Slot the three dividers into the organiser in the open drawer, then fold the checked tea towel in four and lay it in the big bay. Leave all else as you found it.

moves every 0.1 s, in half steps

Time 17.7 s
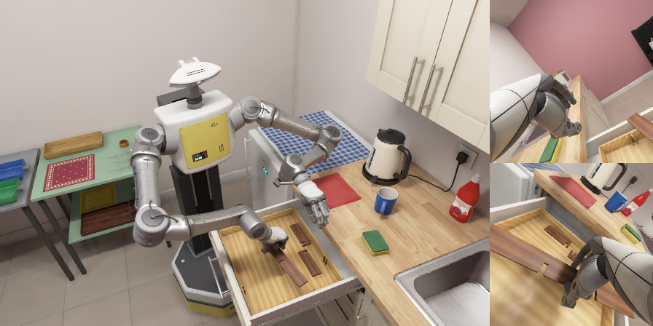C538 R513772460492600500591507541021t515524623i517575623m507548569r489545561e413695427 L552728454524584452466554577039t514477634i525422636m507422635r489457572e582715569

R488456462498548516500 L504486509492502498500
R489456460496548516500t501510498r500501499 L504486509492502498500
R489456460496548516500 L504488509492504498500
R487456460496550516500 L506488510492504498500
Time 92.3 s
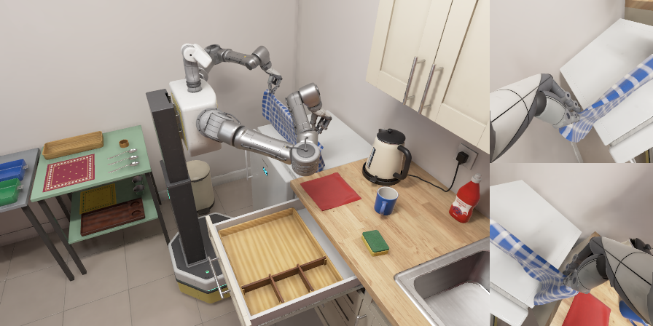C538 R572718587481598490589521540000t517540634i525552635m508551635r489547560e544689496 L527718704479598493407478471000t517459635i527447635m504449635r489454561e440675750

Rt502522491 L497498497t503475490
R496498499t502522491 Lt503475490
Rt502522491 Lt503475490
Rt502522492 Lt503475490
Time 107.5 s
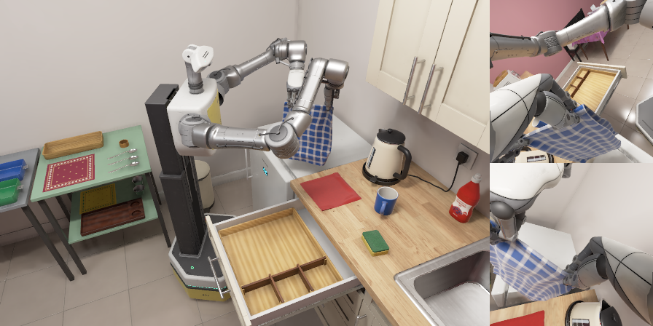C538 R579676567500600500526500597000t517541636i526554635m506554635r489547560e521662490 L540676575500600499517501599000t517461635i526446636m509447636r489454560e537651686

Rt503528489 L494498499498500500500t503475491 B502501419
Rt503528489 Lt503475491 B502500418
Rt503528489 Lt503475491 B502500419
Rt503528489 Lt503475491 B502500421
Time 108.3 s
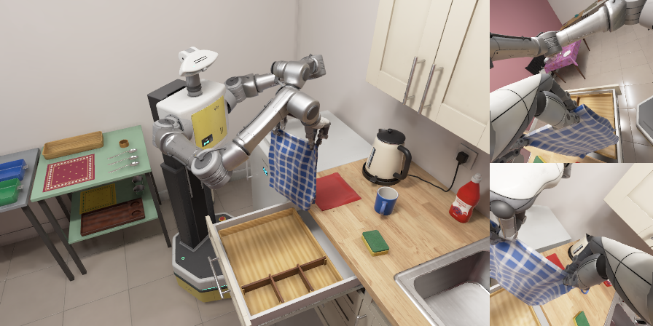C538 R550676497500600500568500574000t517541636i526554635m506554635r489547560e463662455 L520676523499600499560502580000t517461635i526446636m509447636r489454560e568651623

Rt503528489 Lt503475490 B502501439
Rt503528489 Lt503475490 B501501444
Rt503528489 Lt503475491 B501500450
Rt503528489 Lt503475491 B501500457
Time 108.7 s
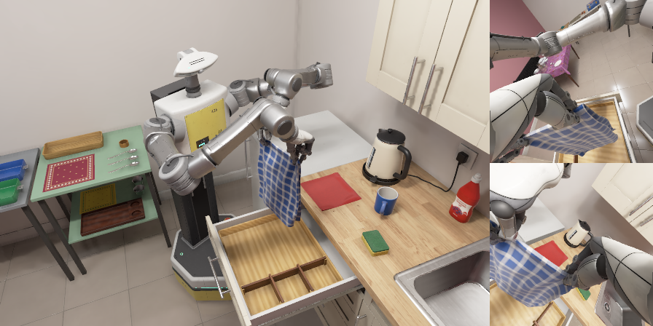C538 R533676477500600500579500561000t517541636i526554635m506554635r489547560e439662450 L507676507499600499573502569000t517461635i526446636m509447636r489454560e572651597

Rt503528489 Lt503475491 B501500465
Rt503528489 Lt503475491 B501500472
Rt503528489 Lt503475490 B500500480
Rt503528489 Lt503475490 B500500488
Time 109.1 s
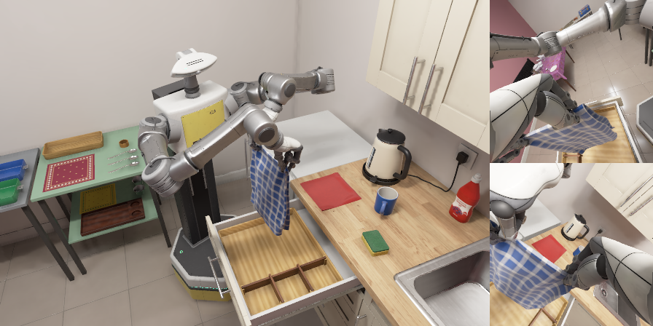C538 R524676469500600500583500555000t517541636i526554635m506554635r489547560e426662450 L500676501499600499578501563000t517461635i526446636m509447636r489454560e572651583

Rt503528489 Lt503475491
Rt503528489 Lt503475491
Rt503528489 Lt503475491
Rt503528489 Lt503475491
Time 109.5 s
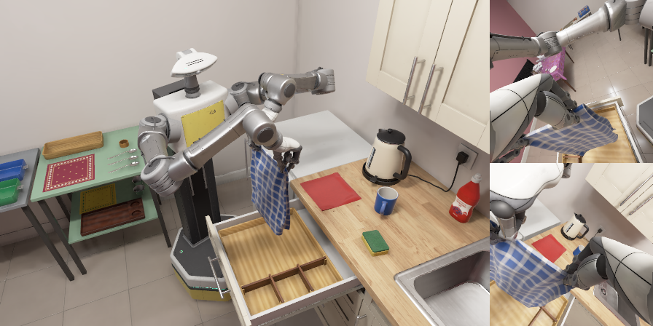C538 R524676469500600500584500555000t517541636i526554635m506554635r489547560e425662450 L500676501499600499578502563000t517461635i526446636m509447636r489454560e572651582

Rt503528489 Lt503475491
Rt503528489 Lt503475490
Rt503528489 Lt503475490
Rt503528489 Lt503475491
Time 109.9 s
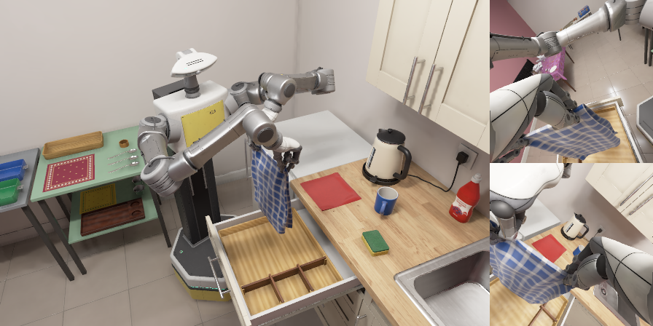C538 R523676469500600500584500555000t517541636i526554635m506554635r489547560e425662450 L500676501499600499578502563000t517461635i526446636m509447636r489454560e572651582

Rt503528489 Lt503475491
Rt503528489 Lt503475491
R498498501t503528489 Lt503475491
Rt503528489 Lt503475491
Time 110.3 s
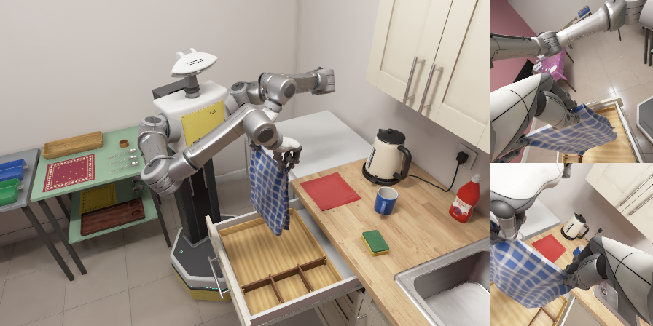C538 R523676469500600500584500555000t517541636i526554635m506554635r489547560e425662450 L500676501499600499578502563000t517461635i526446636m509447636r489454560e572651582

Rt503528489 Lt503475490
Rt503528489 Lt503475490
Rt503528489 Lt503475491
Rt503528489 Lt503475491
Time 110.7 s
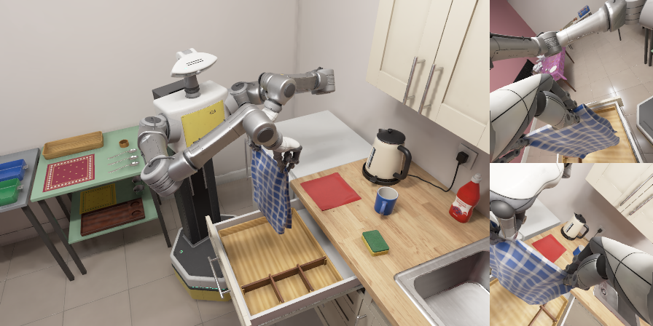C538 R523676469500600500584500555000t517541636i526554635m506554635r489547560e425662450 L500676501499600499578502563000t517461635i526446636m509447636r489454560e572651582

Rt503528489 Lt503475491
R500502502t503528489 L500502502t503475491
R505514503500504500500t503528489 L509514506500504502500t503475491
R511532505500506500500t503528489 L518530510500506500500t503475491
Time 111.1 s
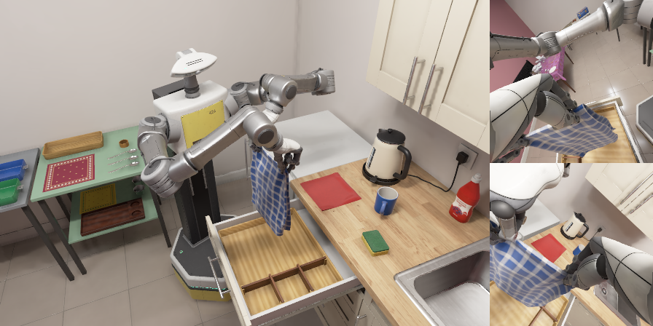C538 R524678469500600500585500553000t517541636i526554635m506554635r489547560e425663449 L502678501498600499579502561000t517461635i526446636m509447636r489454560e572653583

R521554505500510500500t503528489 L534550514500510500500t503475490
R529568507500512500500t503528489 L543564516500512500500t503475490
R531576507500514500500t503528489 L547570517500514498500t503475491
R531576509499514498500t503528489 L547572517500514498500t503475491
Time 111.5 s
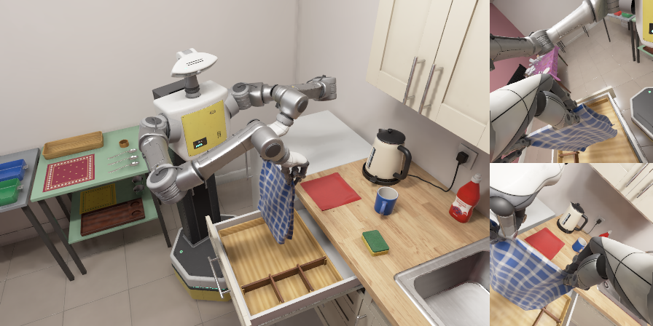C538 R531694470499600501589500545000t517541636i526553635m506554635r489547560e427671449 L512693504499600499585502553000t517461635i526446636m509447636r489454560e576663589

R527576508499514498500t503528489 L545572517500514498500t503475491e512542527
R527574506500514500500t503528489 L545570519500514498500t503475491
R529574507500514500500t503528489 L545568519500514498500t503475490
R531572507499514498500t503528489 L547568517502512499500t503475490
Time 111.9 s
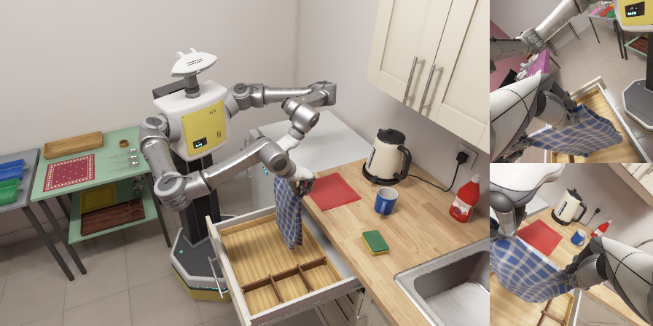C538 R538711472499600501594500535000t517541636i526554635m506554635r489547560e431680450 L522709508499600499590501544000t517461635i526446636m509447636r489454560e579672596

R537560511499512498500t503528489e528528513 L549556520502510499500t503475490
R542544514499508498500t503528489 L550542522500508498500t503475491e505522524
R549524520t503528489 L554522523t503475491
R554510523t503528489 L556510525t503475491
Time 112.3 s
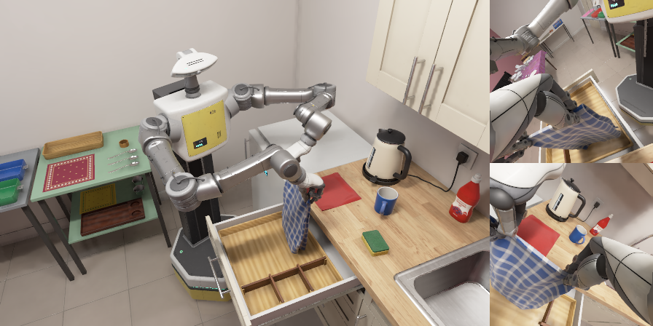C538 R547719475500600500595500531000t517541636i526554635m506554635r489547560e438684454 L533717512499600499592501540000t517461635i526446636m509447636r489454560e580677602

R558508524t503528489 L557508528t503475490
R557508521500500500500t503528489 L556506525t503475490
R547506517t503528489 L549504520t503475490
R532502512t503528489 L532502514t503475491
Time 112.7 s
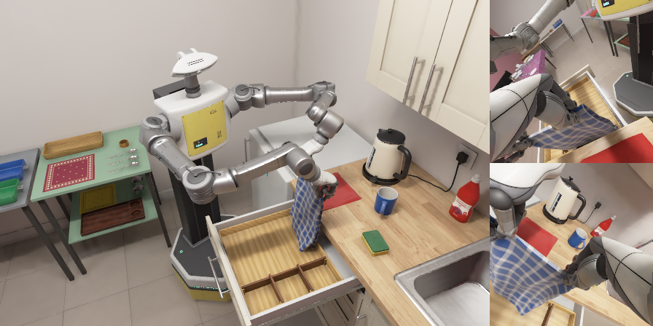C538 R561722480499600501595501531000t517541636i526554635m506554635r489547560e450685462 L547719517499600499592501540000t517461635i526446636m509447636r489454560e580678610

R509504504t503528489 L509504506t503475491
R488508497t503528489 L490508498t503475491
R470518489t503528489 L469518491t503475490
R458530484t503528489 L456530486t503475490
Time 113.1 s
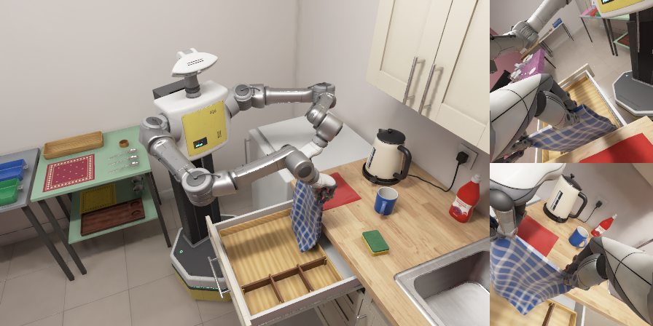C538 R558726479500600500595500531000t517541636i526554635m506554635r489547560e449687461 L544723516500600500592501540000t517461635i526446636m509447636r489454560e580680609

R451536480t503528489 L451536482t503475490e498518473
R445542479t503528489 L445540481t503475491e497520469
R438550477t503528489 L437550479t503475491
R432556474t503528489 L430558476t503475491
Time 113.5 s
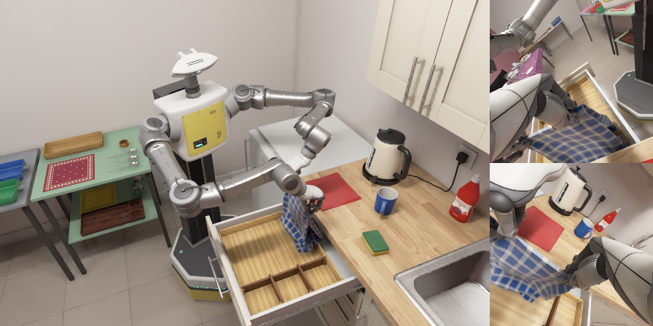C538 R547736475500600500595500531000t517541636i526554635m506554635r489547560e438694455 L533734512500600500592500540000t517461635i526446636m509447636r489454560e580685604

R429560471t503528489 L426562475t503475490
R426562473t503528489 L424564474t503475490
R426564473t503528489 L422564474t503475490
R426564473t503528489 L422566474t503475491
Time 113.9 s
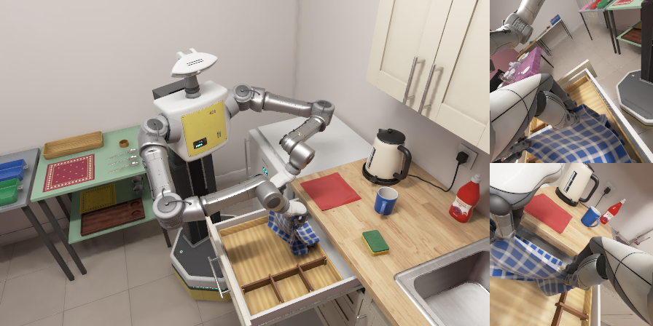C538 R532750469500600500595500531000t517541636i526554635m506554635r489547560e423703451 L517749506500600500592500540000t517461635i526446636m509447636r489454560e577696594

R426564473t503528489e431528488 L422566474t503475491
R426564473t503528489 L422564474t503475491
R424564472t503528489 L424566474t503475491
R426564473t503528489 L424566474t503475490
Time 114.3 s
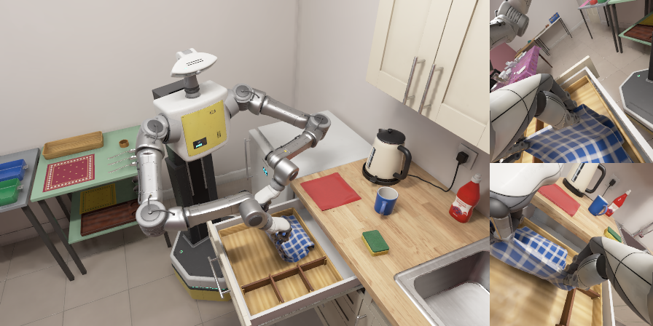C538 R516765463500600500595500531000t517541636i526554635m506554635r489547560e407710449 L501764500500600500592500540000t517461635i526446636m509447636r489454560e571708583

R428564473t503528489 L424564474t503475490
R428562473t503528489 L424564472t503475490
R430558476t503528489 L428562475t503475491
R436556477t503528489 L433558478t503475491
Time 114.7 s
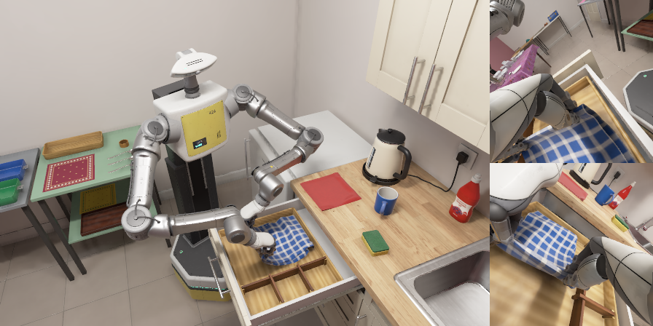C538 R502779457500600500595500531000t517541636i526554635m506554635r489547560e393716450 L486779494500600501592500540000t517461635i526446636m509447636r489454560e562720573

R445548481t503528489 L443548481t503475491
R453542483t503528489 L450542484t503475491
R457538484t503528489 L454540487t503475491
R460536487t503528489 L456536486t503475490e466522472
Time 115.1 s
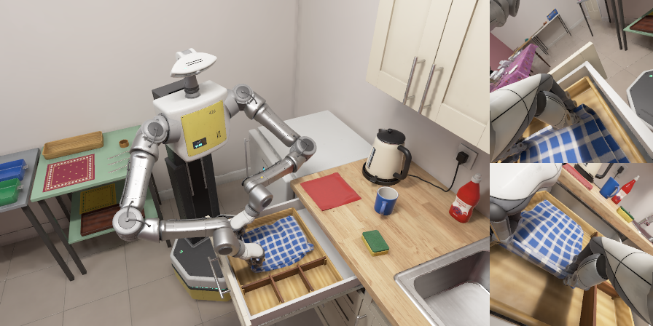C538 R491789453500600500595500531000t517541636i526554635m506554635r489547560e384718451 L475789490500600500592500540000t516461635i526446636m509447636r489454560e554728567

R470528489t503528489 L466528488t503475490
R479518493t503528489 L477518493t503475490
R492506500t503528489 L486508499t503475491
Rt503528489 Lt503475491
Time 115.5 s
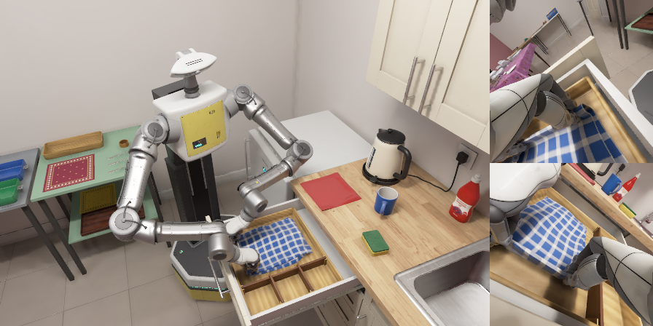C538 R487792452500600500595500531000t517541636i526554635m506554635r489547560e380719452 L471793488500600500592500540000t517461635i526446636m509447636r489454560e549731564

Rt503528489 Lt503475491
R500498502t503528489 Lt503475491
Rt503528489 Lt503475491
Rt503528489 Lt503475490
Rt503526490i496490496m500491495 L500498502500500498500t503477491i497511496m497510494
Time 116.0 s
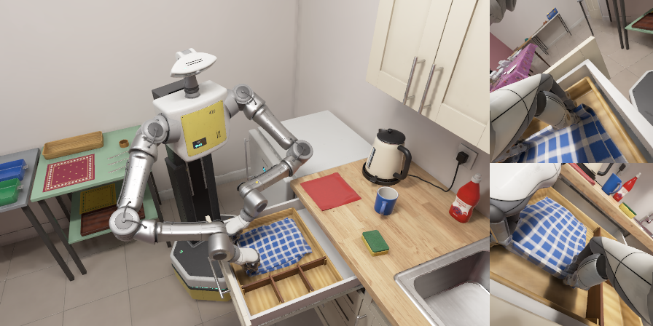C538 R487792452500600500595500531000t517541636i526554635m506554635r489547560e380719452 L471792488500600500592500540000t517461635i526446636m509447636r489454560e549731564

R501496502t500510495i499503500m501505499r500498503 L501496504t500491496i500497500m499496498r500501503
Rt497485499i502524502m501525501r500497507 Lt497514499i502475502m500476500r500503507
R500494502t495471499i502533501m500531501r500499507 L500494502t496527499i501462501m499466500r500502511
R500494502t495468500i500530499m500526501r500498507 Lt495530500i499469498
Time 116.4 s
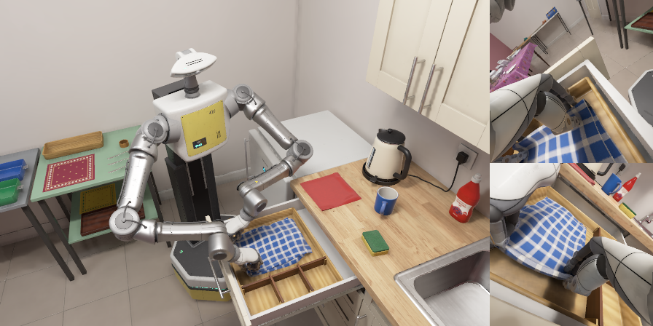C538 R487792452500600500595500531030t515528635i527573638m507576636r489544566e380719452 L471792488501600500592499540030t515473634i527425638m508428635r489457567e549731564

Rt497482499i498518497m500515499r500499505 L500494502t497517499m500479499
R499492504 L496490501m499483500r500500501
R500480502 L494478499t500501500m499483500
R498464501i500501500m500501500 L492460498m498483499
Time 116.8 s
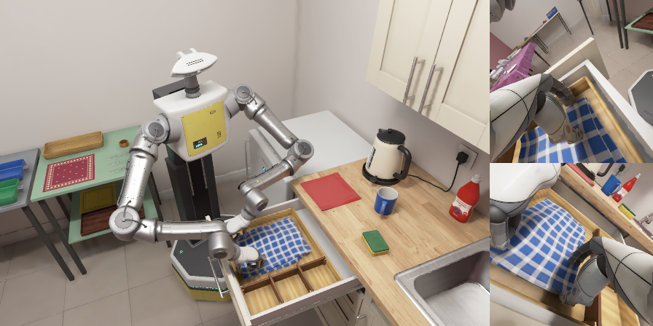C538 R488790452500600500595500531064t512511634i525591635m507591635r489543571e380718452 L472791489501600500592499540062t512490633i525409635m507415635r489456571e550730564

R498444501 L490440500m499484499
R497432503 L493430503
R496428507 L502424511
R491426514e489456487 L513424524m501502500
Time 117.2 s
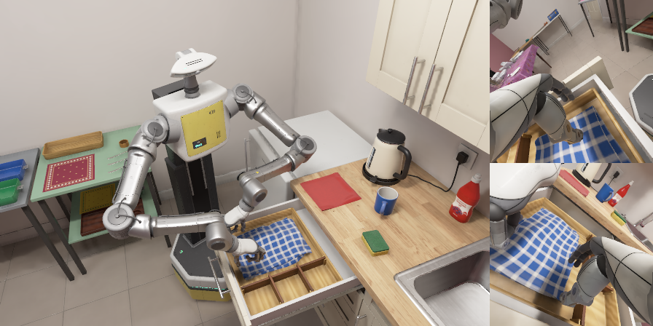C538 R487777452500600500595500531064t512510634i525591635m507591635r489543571e377711449 L471776489501600500592499540070t512490634i525409635m506399634r489457571e554723562

R484424525 L527424541m501508501
R480424534 L538424556m501508501
R474424539 L541424563m500505500
R473424539 L542424565
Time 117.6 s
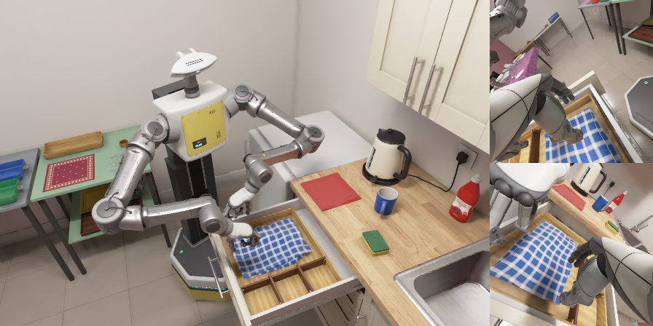C538 R482760459500600500595500531064t512510634i525591635m507591635r489543571e372702448 L479760500501600499592500540065t512490634i525409635m507408635r489457571e564714570

R473426537 L542426565m500501500
R475432535 L539432560
R481448528 L530448546
R490466518 L519466531
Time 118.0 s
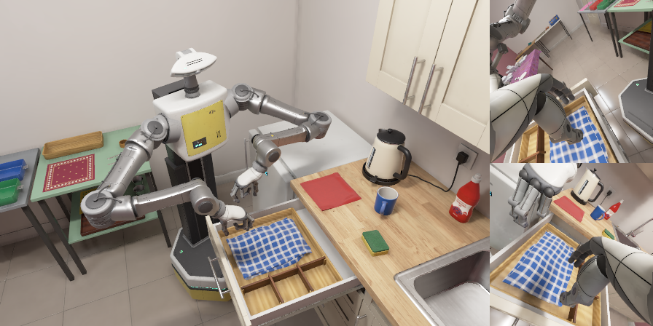C538 R478747465500600500595500531064t512510634i525591635m507591635r489543571e366694448 L486747511501600499592500540065t512490634i525409635m507409635r489457571e572703582

R494482507 L509482514
hold
R500500502
hold
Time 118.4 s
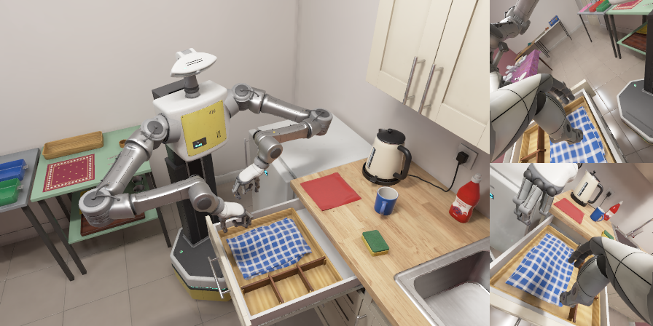C538 R477744466500600500595500531064t512510634i525591635m507591635r489543571e366693447 L488744513501600500592499540065t512490634i525409635m507409635r489457571e573701583

hold
hold
hold
hold
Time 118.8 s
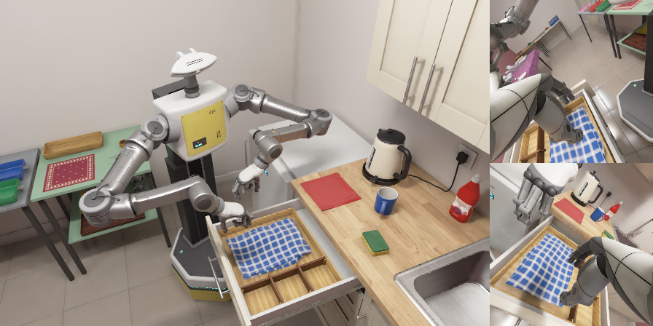C538 R477744466500600500595500531064t512510634i525591635m507591635r489543571e366693447 L488744514501600500592499540065t512490634i525409635m507409635r489457571e573701583

hold
hold
hold
hold
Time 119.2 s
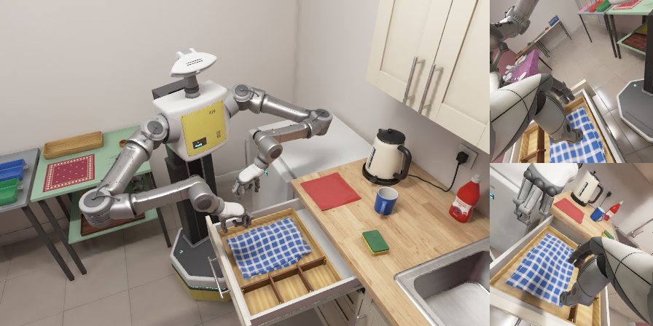C538 R477744466500600500595500531064t512510634i525591635m507591635r489543571e366693447 L488744514501600500592499540065t512490634i525409635m507409635r489457571e573701583

done
